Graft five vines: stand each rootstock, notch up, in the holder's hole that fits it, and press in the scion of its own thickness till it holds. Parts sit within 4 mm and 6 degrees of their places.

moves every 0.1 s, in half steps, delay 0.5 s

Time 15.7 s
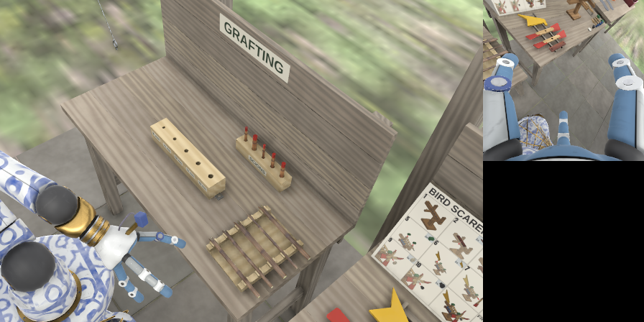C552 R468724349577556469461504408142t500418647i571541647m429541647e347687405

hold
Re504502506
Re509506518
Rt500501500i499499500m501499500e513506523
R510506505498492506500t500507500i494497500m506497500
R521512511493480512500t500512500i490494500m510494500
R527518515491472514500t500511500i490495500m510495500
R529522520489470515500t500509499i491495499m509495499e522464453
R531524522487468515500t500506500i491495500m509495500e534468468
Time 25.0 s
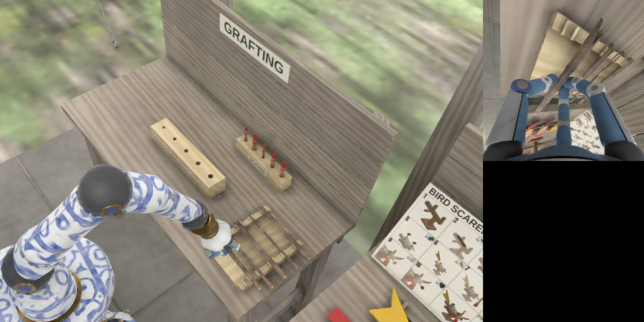C552 R505805411539591513574461555007t500481647i507504646m494504646e443683373

R481476555530520500500
R481474553530520500500
R479474555530520498500t500510496i496493496m503494497
R479476551530520498500
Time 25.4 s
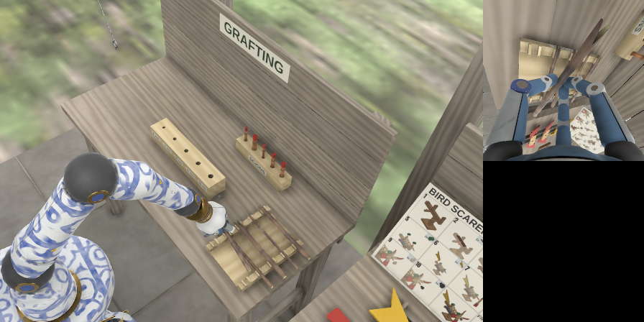C552 R502797424542587526580451536007t500481647i507504646m494504646e436679377

R475474553530520500500
R473476553532520500500
R471476551532520498500
R469476550530520498500
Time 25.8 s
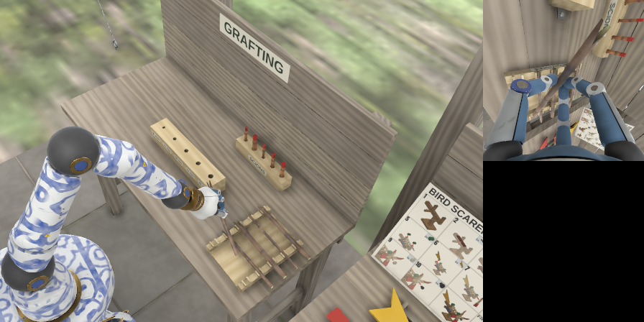C552 R497792437547579539583446511007t500481647i507504646m494504646e426677391

R467476548530520500500i497493497e460502528
R465476548532520500500
R466476546530520500500
R466476546530520500500
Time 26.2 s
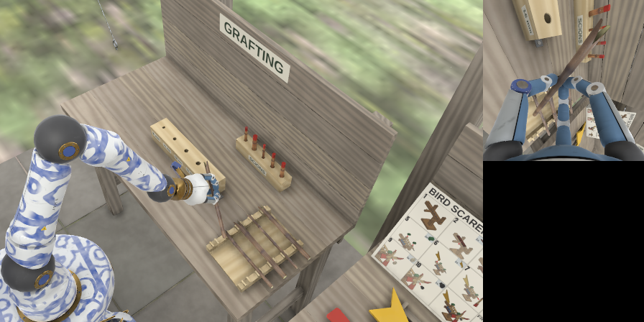C552 R492786449554568549583446484007t500481647i507504646m493504646e418676398

R464476546530520498500
R462476546530520498500
R464476546532520500500
R463476548532520500500
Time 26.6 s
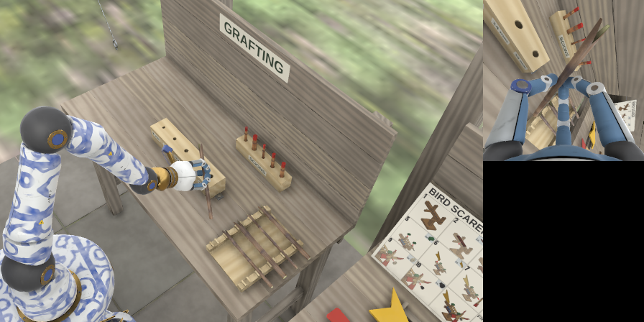C552 R485780461562555555578452460007t500481647i507504646m493504645e409677404

R463476548530520498500
R464474546530522498500
R465476548532520500500
R465478552532520500500
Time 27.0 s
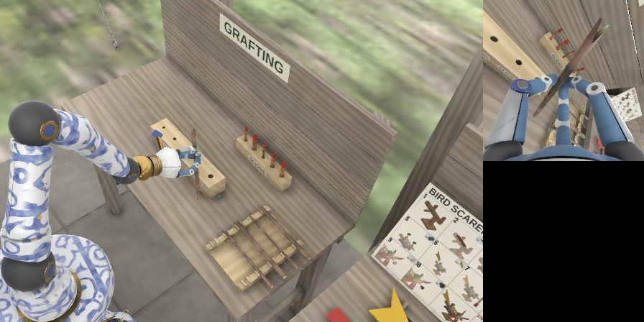C552 R477774471571542556570464438007t500481647i507504646m493504645e402678409

R467480558528518497500
R471480565524516497500e468530536
R483492563516510499500
R499504554
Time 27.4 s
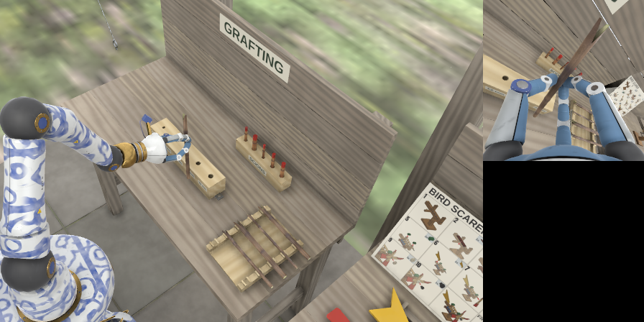C552 R469769482580528553559481421007t500481647i507504646m493504645e395681414

R514512539502500500500
R519514523
R511510511
hold
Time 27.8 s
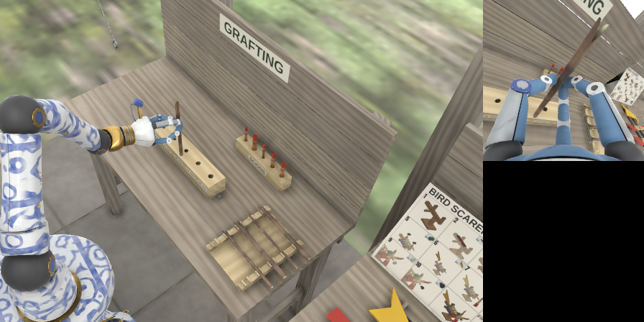C552 R462764495587518547548498412007t500481647i507504646m493504645e388686422

hold
R502498498t500511495m502494498
hold
hold
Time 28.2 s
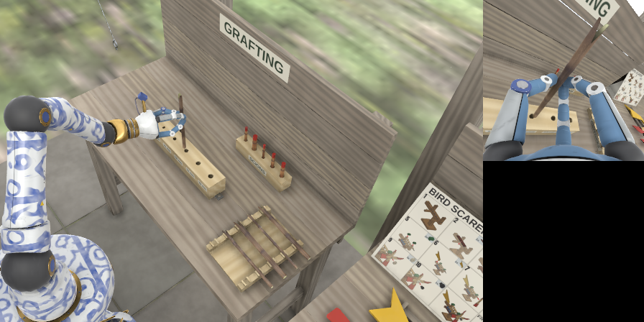C552 R465767503587517546547499412007t500481647i507504646m493504645e389692428

hold
R502508500502500500500
R502518500504500500500
R504522502504500502500
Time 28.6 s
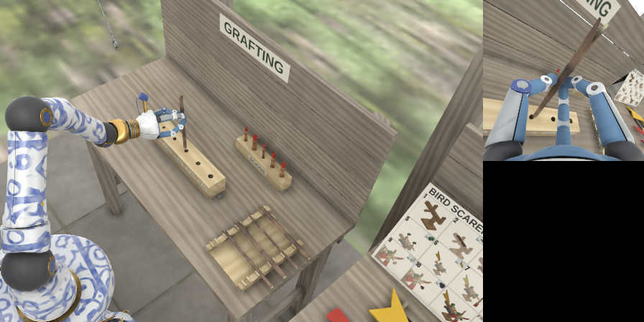C552 R465767503587517546547499412007t500481647i507504646m493504646e389693428

R504520500504500502500
R502514500
R502512500
R500514500
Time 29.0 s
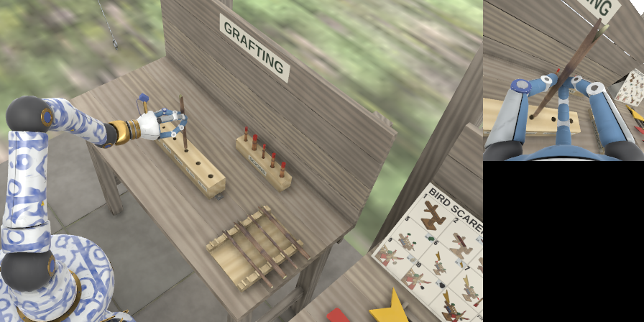C552 R465768503587517546547500412007t500481647i507504646m493504646e389693428

R500516500
hold
hold
hold
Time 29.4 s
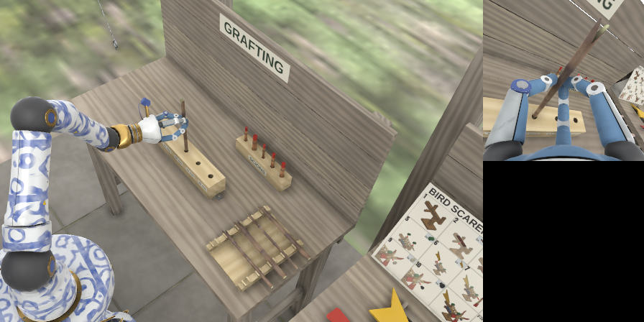C552 R466772503587516547547503412007t500481647i507504646m493504646e390696431

R500516500
R500534500
R500540500
R500540500
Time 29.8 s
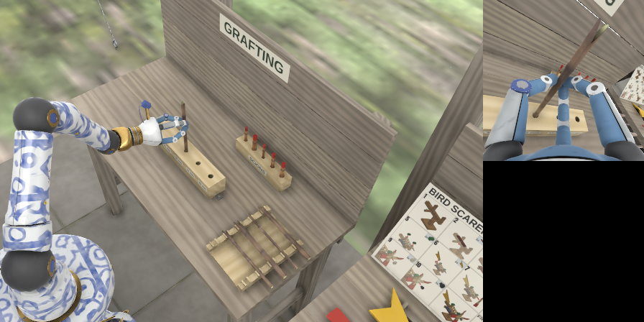C552 R466775503587516547547503412007t500481647i507504646m493504646e390698432

R500536500
R500530500
R500520500
R500510500
